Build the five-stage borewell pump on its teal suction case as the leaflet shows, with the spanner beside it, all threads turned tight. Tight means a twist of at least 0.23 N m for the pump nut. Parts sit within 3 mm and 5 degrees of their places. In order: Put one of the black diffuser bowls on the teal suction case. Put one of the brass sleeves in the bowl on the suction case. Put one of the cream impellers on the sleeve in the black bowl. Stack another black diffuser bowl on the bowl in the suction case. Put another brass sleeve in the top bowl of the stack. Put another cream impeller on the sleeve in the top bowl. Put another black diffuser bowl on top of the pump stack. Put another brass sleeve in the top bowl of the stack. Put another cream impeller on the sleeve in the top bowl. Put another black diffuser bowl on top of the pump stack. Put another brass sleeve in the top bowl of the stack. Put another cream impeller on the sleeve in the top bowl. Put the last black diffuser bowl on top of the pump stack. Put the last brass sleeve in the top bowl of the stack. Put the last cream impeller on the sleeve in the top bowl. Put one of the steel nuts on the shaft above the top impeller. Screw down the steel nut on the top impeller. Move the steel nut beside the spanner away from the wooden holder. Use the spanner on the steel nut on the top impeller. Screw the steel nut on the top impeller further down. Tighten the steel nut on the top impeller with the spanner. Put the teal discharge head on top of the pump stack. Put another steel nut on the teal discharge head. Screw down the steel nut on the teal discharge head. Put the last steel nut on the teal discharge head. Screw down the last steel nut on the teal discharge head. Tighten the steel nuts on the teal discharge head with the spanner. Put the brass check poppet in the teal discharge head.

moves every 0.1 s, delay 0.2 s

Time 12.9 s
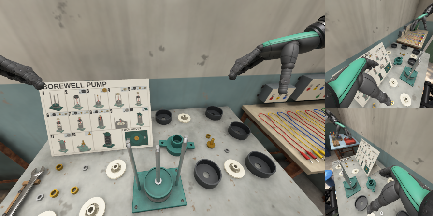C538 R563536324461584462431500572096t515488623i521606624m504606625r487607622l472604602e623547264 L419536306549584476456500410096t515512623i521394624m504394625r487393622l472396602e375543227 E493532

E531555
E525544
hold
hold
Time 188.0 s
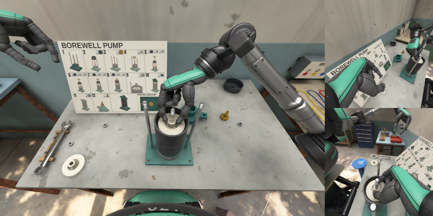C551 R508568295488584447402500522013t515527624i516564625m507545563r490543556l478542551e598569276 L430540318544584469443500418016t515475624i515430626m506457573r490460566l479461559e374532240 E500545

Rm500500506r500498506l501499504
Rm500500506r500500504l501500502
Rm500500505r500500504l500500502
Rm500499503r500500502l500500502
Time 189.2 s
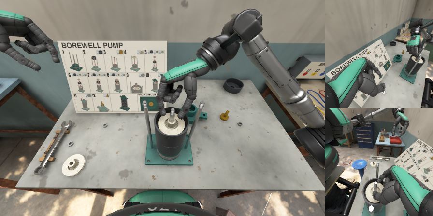C551 R508562297488584447402500522016t515525624i515568625m507544574r490540566l479539559e597567278 L430540319544584469443500418016t515475624i515430626m506457573r490460566l479461559e374532240 E500545

R502478515
R500484509
R500491504
hold
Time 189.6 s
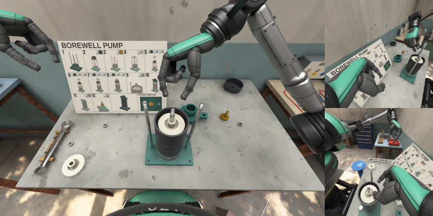C551 R509552303488584447402500522016t515525624i515568625m507544574r490540566l479539559e594561284 L430540318544584469443500418016t515475624i515430626m506457573r490460566l479461559e374532240 E500545

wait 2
Rt500498500i500502500m499500501
Rt500491502i501511502m499501512
Rt500478502i501523502m498509532
Rt500470500i504527500m498538546
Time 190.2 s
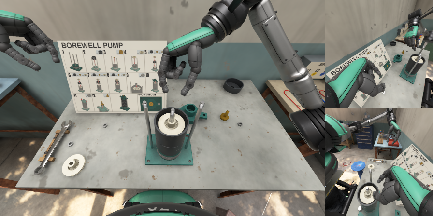C551 R509550304488584447402500522018t515524624i515570625m506543575r490540566l479539559e593560285 L430540318544584469443500418016t515475624i515430626m506457573r490460566l479461559e374532240 E500545

Rt500473497i507523497m500558536
Ri507514497m502547516
Rm502527502
R500499500m501510499
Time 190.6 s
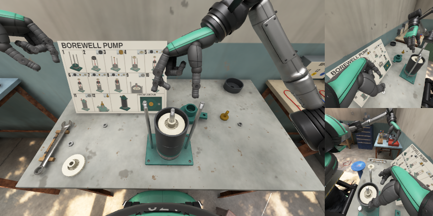C551 R509551304488584447402500522079t515495625i519599626m504579624r490540566l479539559e593560285 L430540318544584469443500418016t515475624i515430626m506457573r490460566l479461559e374532240 E500545

hold
hold
R508502506500503500500t500508501i500496501m500496500
R517503513500507500500t500514501i500491501m500490500
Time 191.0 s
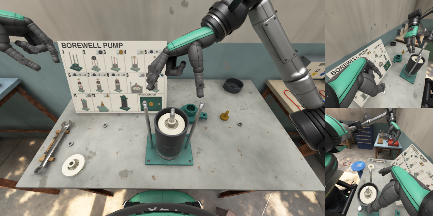C551 R509550304488584447402500522096t515488623i523606624m506606625r490540566l479539559e593560285 L430540318544584469443500418016t515475624i515430626m506457573r490460566l479461559e374532240 E500545

R528506522499513500500t500515501i500488501m500487500
R535507528499516501500t500513500i500488500m500488500
R540509531499519501500t500513500i500489500m500488500
R541509531499519501500t500514500i500489500m500488500
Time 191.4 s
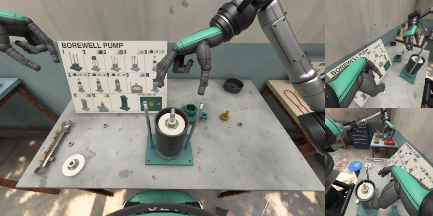C551 R515552309483584448405500531080t515501624i523596626m506596625r490540566l479539559e597560282 L430540318545584469443500418016t515475624i515430626m506457573r490460566l479461559e375532240 E500545

R540510530498519501500t500514500i500489500m500488500
R540510529498519501500t500511500i500489500m500488500
R540510528499519500500t500508500i500488500m500488500
R540510527499519500500t500502500i500492500m500493500
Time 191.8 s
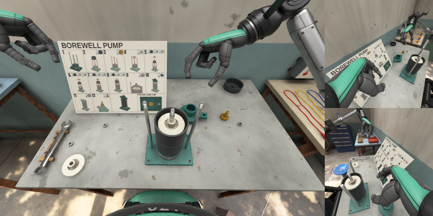C551 R533556323466582453418499558044t515520624i523579626m506579625r490540566l479539559e609560271 L430540319545584469443500418016t515475624i515430626m506457573r490460566l479461559e374532240 E500545

R542512528499519501500t500502500i500494500m500495500e516494481
R544513529499519501500m500499500
R546514528500519501500t501509498i500495499m500496499r500500498l500500498
R546515526500519501500t501502500i500498500m500499500r500501500l500499500
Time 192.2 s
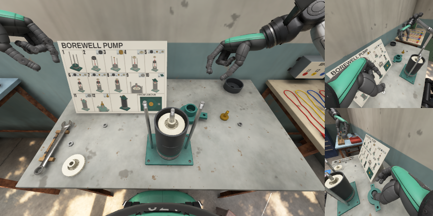C551 R549561335454581463437499577029t515525624i523569626m506569625r490540566l479539559e615559264 L430540319545584469443500418016t515475624i515430626m506457573r490460566l479461559e374532240 E500545

R544516525500519501500t501508498i500495499m500495499r500500499l500500499
R543516524500520501500t500497501i500501500m500500501r500500501l500500501
R541518524499520502500
R540519525499520502500
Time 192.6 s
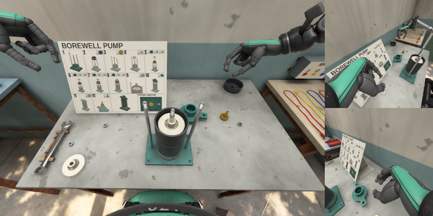C551 R567567347444580476460499592019t516531623i523564625m506565625r490540565l479539559e619558258 L430541319544584469443500418016t515475624i515430626m506457573r490460566l479461559e374532240 E500545

R537522527500519501500
R535523529500519501500
R530524529500519501500
R526524529500519501500
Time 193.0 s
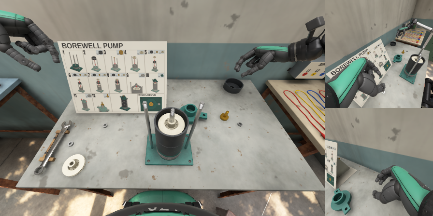C551 R581574356438578490483499599025t515527624i523567625m506567626r490540566l478539559e619559256 L430540319544584469443500418016t515475624i515430626m506457573r490460566l479461559e374532240 E500545

R522525528500520501500
R521525529500520501500
R519526530501520501500
R517527531501519501500
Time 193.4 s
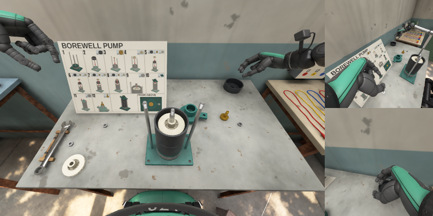C551 R593584369436577506510500600025t515527624i523567625m506567626r490540566l478539559e617562258 L430540319544584469443500418016t515475624i515430626m506457573r490460566l479461559e374532240 E500545

R515528531501519501500
R513527530500517501500
R508520524500513500500
R504513516500509500500
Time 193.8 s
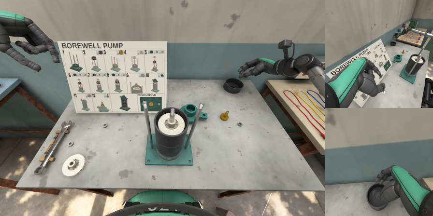C551 R601595382439576524536500593025t515527624i523567625m506567626r490540566l478539559e612565263 L430540319544584469443500418016t515475624i515430626m506457573r490460566l479461559e374532240 E500545

R502507509501506500500
R501504505
R500502503
R500501502500501500500
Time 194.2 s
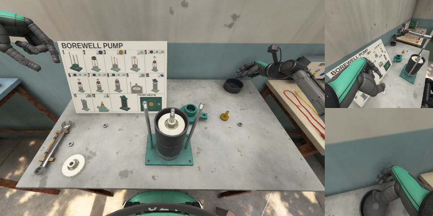C551 R604602389442575532549500587025t515527624i523567625m506567626r490540566l478539559e608567268 L430541319544584469443500418016t515475624i515430626m506457573r490460566l479461559e374532239 E500545

hold
hold
hold
R499506499t500502500i500498500m500497500
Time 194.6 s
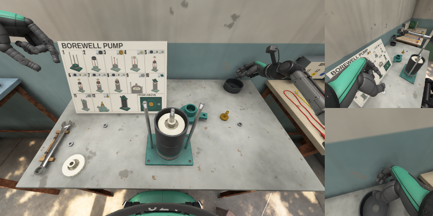C551 R604602390443575533550500586025t515527624i523567625m506567626r490540566l478539559e607567269 L430541319544584469443500418016t515475624i515430626m506457573r490460566l479461559e374532240 E500545

R498513499500500499500t500506499m500497499e500501500
R498518500t501517495i499493498m500492497r500500498l501500498
R499516500t500503500i500496500m500497500r500500501l501500500
R499516500499500500500t500499502i501497501m500497501r500500501l500500501
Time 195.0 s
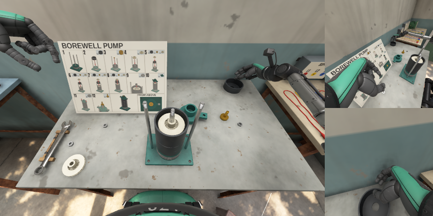C551 R604606390443576533550500586019t515531624i523565625m506564625r490540566l478539559e607567269 L430541319544584469443500418016t515475624i515430626m506457573r490460566l479461559e374532240 E500545

R499513500t499496502i501499501m500498501
R500507500t500502500i500495500m500495500
Rt500505500i500494500m500495500
R500500500i500495500m500495500
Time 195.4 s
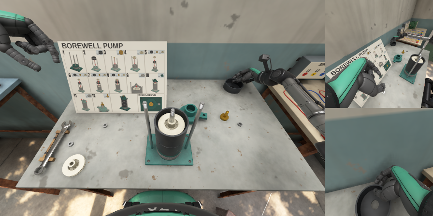C551 R603612390444576532550500587011t515534624i524561625m506559625r490540566l478539560e605569270 L430541319544584469443500418016t515475624i515430626m506457573r490460566l479461559e374532240 E500545

Rt500504500i500494500m500495500
Rt500505500i500495500m500499500
Rt501514495i498493497m500494497r500500499l501500499
Rt504535481i496484491m499484490r500500497l501500497
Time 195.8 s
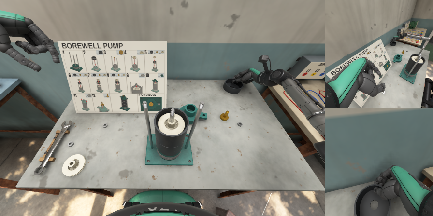C551 R604612390444576533550500586001t515538625i524553626m506554626r490540566l478539560e605569270 L430541319544584469443500418016t515475624i515430626m506457573r490460566l479461559e374532240 E500545

Rt509549463i494475484m498474482
R499494499t510549461i492474484m498473481r500500497l501500497
R497485497t509549461i491474484m499472481r500500497
R492475491500499500500i493472484r500500497l500500498
